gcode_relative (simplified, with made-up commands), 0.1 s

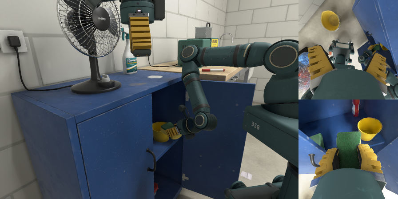R 405 -363 189, 48 -70 -53, -81 -59 4, 41. L 580 -45 572, 0 0 -100, 0 -100 0, 87. Camera 611 334 592, -13 -94 -32, -99 14 -3

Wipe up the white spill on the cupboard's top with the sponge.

T1 G91 G1 X-6.3 Y5.0 Z9.0 A1.6 B0.7 C-0.4 S37.4
